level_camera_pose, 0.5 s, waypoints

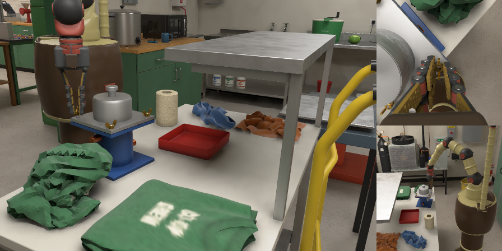R -328 294 988, 0 100 0, -97 0 -26, 13. Camera 483, 1 33 94, 100 -3 0
R418574497500600500403500474013

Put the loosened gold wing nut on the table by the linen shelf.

R424554496500600500403500474000
